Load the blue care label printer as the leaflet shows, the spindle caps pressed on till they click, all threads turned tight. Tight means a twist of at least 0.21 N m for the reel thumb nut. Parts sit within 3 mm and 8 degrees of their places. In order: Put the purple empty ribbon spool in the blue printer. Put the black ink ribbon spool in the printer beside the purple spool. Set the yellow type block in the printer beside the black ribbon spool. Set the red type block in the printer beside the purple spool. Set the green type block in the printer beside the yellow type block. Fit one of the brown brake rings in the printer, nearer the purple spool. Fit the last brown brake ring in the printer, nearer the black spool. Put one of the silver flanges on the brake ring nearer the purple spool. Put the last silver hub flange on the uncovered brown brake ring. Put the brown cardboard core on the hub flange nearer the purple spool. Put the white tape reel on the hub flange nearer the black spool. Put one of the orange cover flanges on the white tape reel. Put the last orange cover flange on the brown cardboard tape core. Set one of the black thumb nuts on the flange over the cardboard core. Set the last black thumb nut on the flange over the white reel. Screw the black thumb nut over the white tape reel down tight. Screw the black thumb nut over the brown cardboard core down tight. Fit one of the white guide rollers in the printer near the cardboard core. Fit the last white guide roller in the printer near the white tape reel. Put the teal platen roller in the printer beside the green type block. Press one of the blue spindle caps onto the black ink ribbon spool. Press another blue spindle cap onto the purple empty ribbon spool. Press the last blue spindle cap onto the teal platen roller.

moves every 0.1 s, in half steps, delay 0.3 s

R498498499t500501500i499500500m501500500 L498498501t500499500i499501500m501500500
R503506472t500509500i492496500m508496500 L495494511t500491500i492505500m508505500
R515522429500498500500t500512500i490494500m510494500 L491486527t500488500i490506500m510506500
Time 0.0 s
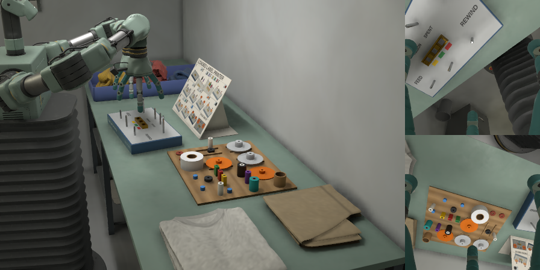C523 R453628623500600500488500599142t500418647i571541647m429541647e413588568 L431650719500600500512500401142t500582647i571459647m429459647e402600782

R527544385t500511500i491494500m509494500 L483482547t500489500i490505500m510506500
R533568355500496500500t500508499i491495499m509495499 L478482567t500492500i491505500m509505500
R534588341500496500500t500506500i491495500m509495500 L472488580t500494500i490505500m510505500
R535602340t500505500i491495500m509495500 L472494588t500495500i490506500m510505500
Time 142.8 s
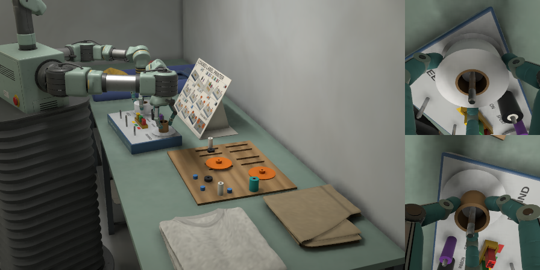C523 R462691725509600498401508485037t500474646i522513647m475514646e469625657 L433691788500600500589500545083t500549647i543475646m456475646e364631804

Rt500506498i493495497m507496498 L496498499t500492499i488507498m512506499
Rt500501500i499499500m501499500 L496500499t500499500i498501500m502501500
R496496499t500499500i501501500m499501500 L496496499t500501500i501499500m499499500
R496486499t500498500i502501500m498501500 L496488499t500502500i502499500m498499500
R496470499t500497500i503502500m497502500 L496472499t500503500i503498500m497498500
R498448501t500493500i506504500m495503500 L496450501t500507500i505497500m495497500
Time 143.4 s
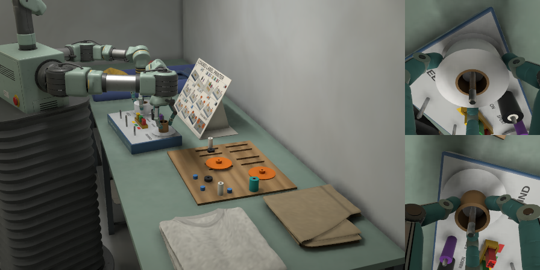C523 R462691725509600498401508485039t500473647i524514647m475515647e469625657 L433691788500600500589500545085t500550647i544475646m455474647e364631804

R498432501 L498430501i505497500
R496422499i504502499m498501500 L498420501m498499500
R509422488 L492420506t500501500
R538430460499500502500 L480432521
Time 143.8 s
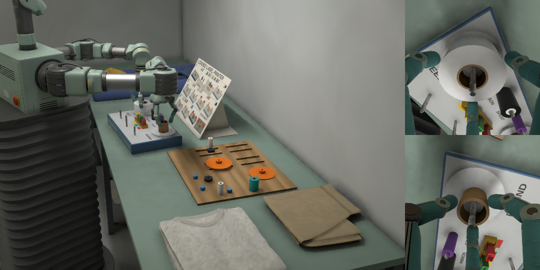C523 R462687725509600498401508485050t500468647i528516647m471517647e470623657 L433687788500600500589500545095t500555647i547473646m451472647e364629804

R571448430 L465446546
R602476399501500504500 L447462573e451480537
R619504381501500504500 L433472594e436492545
R628526371501500504500 L423482608e425492548
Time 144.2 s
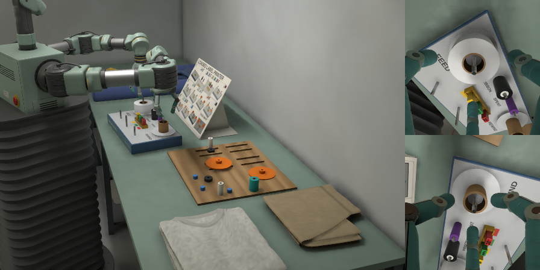C523 R464676724509600498401508485054t500466647i530518646m470518647e469616655 L432677789500600500589500545099t500557647i550471646m450471647e363621805

R631538367501500504500 L420488613e419492547
R631546367501500504500 L418494615e425496542
R631552367501500504500 L418500615
R628556369 L419504615
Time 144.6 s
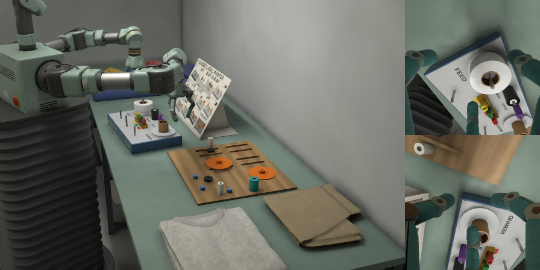C523 R483676705506600499401505485054t500465647i531518646m470518647e468615638 L422671804500600500589500545099t500557647i550471646m450471647e354618811

R625560374499500502500 L420510611
R614558384499500502500 L427516603
R597554400501500502500 L438518585
R570546426501500502500 L454520562
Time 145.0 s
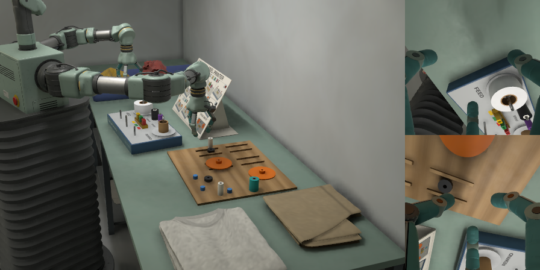C523 R504684685503600500401503485054t500465647i531518646m470518647e466619626 L410672822500600500589500545099t500557647i550471646m450471647e341618818

R544534452501500502500 L469518539
R523518475
L489504510
R501500498
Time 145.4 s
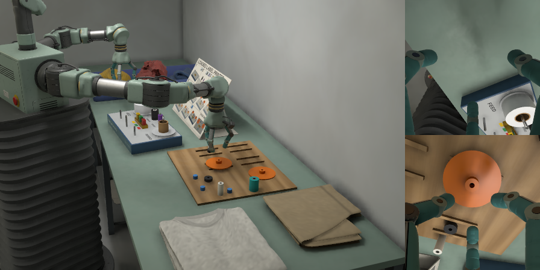C523 R518692671500600500401500485054t500465647i531518646m470518647e465623624 L402674834500600500589500545099t500557647i550471646m450471647e332618821

hold
hold
L498498499
R496502499t500505500i496498500m504497500 Lt500493500i494504500m506503500
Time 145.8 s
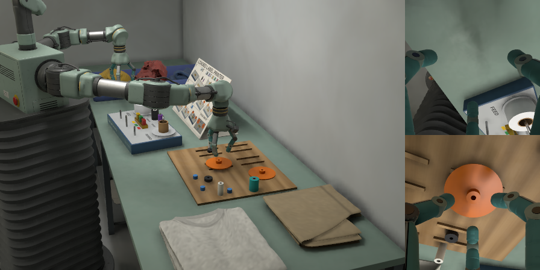C523 R522695668500600500401500485054t500465647i531518646m470518647e466624626 L400676836500600500589500545099t500557647i550471646m450471647e330619822

R496514499 Lt500488500i489506500m511506500
R496528499t500505500m504497500 Lt500489500i489506500m511506500
R497538497498500499500t500505500i496498500m504498500 Lt500493500i489506500m511506500
R494540498t500505500i496498500m504498500 Lt500496500i496503500m504502500
R496536499t500505500i496498500m504498500 Lt500496500i496503500m504502500
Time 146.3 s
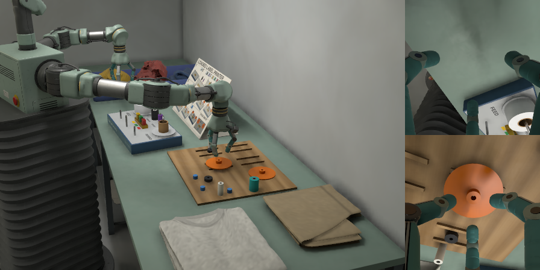C523 R521695668500600500401500485050t500468647i529517646m472516647e466625626 L400676837500600500589500545093t500554647i547473646m452473647e330619821

R494530498t500505500i496498500m504498500 Lt500495500i497502500m503502500
R496520499t500505500i496498500m504498500 Lt500499500i499501500m502501500
R496514499t500505500i496498500m504498500 Lt500494499i493504499m507504499
Rt500505500i496498500m504498500 Lt500498500i498501500m502501500
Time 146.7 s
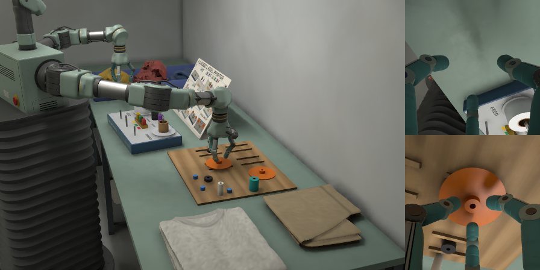C523 R521701668500600499401500485039t500474647i525514646m476514647e466627627 L400676837500600500589500545070t500544647i537479646m463479647e331619821

Rt500505500i496498500m504497500 Lt500494499i493504499m507504499
Rt500505500i496498500m504497500 Lt500501500i502499500m498499500
Rt500505500i496497500m504497500
Rt500500499i496497500m500500499
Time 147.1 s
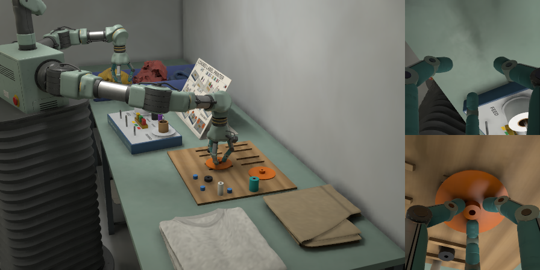C523 R521705668500600499401500485027t500481647i520512646m481511647e466629627 L400676836500600500589500545058t500538646i532482646m468482646e331619821

Rt500505497i495497497m506496497
Rt500510495i489493494m513493493
Rt500515493i484490490m519489490
hold
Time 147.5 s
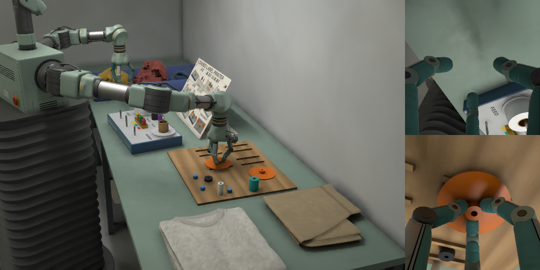C523 R521706668500600500401500485021t500484647i517510647m483510647e466629627 L400676837500600500589500545060t500539646i532482646m467481646e331619821

R496492501
R496482501m516490490
R496464499
R498436499
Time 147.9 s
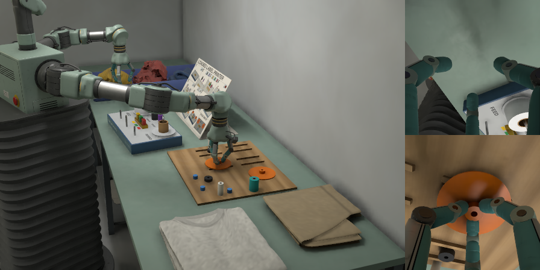C523 R521706668500600499401500485018t500485646i516509646m485509646e466629627 L400676837500600500589500545061t500539646i533481646m467481646e331619821

R491416510i483492491m516489491
R472412536
R446420568
R423430602
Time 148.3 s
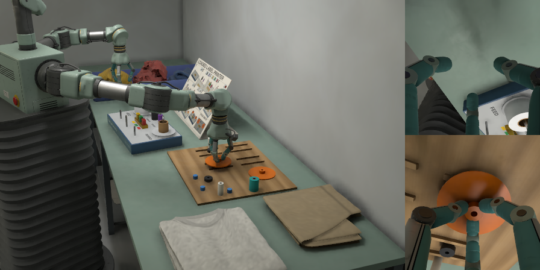C523 R521702668500600499401500485018t500485646i516509646m485509646e466627626 L400676836500600500589500545061t500539646i533481646m467481646e331619821

R407434624
R397438638
R393440643
R391442643
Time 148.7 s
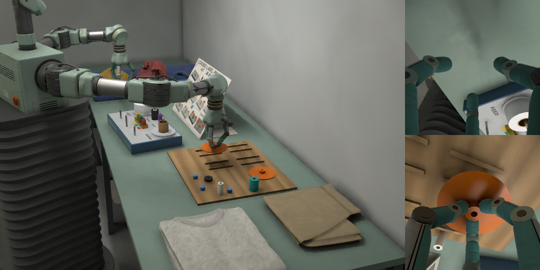C523 R516690676500600500401500485018t500486646i516510646m485509646e466622626 L400676836500600500589500545061t500539646i533481646m467481646e330619821

R391444643e516472595
R391446643
R391448645
R391452645
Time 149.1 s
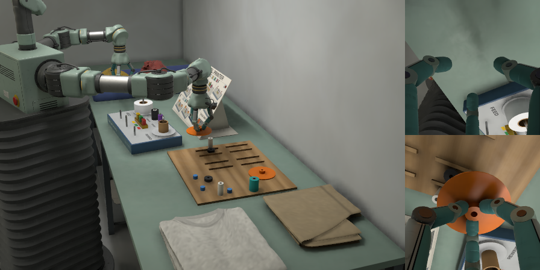C523 R500681697501600499401500485018t500486646i516510646m485509646e468618634 L400676837500600500589500545061t500539646i533481646m467481646e331619821

R390460647
R388474646
R388488648
R388496648
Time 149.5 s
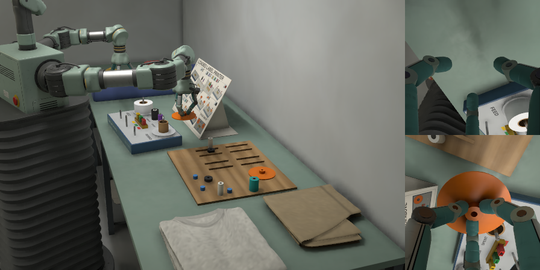C523 R486674717500600499401500485018t500486646i516510646m485509646e469614650 L400676837500600500589500545061t500539646i533481646m467481646e330619821

R388500648
R388502648
R388506648
R388508648
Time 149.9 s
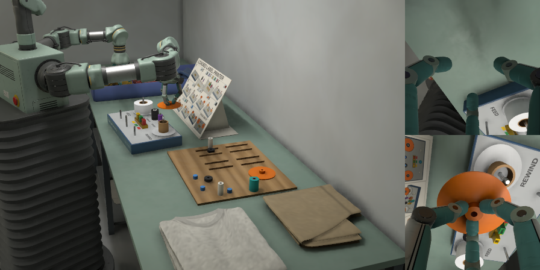C523 R467670742500600499401500485018t500486646i516510646m485509646e467613672 L400676837500600500589500545061t500539646i533481646m467481646e330619821

R391508643
R401510631
R415512610
R437514580
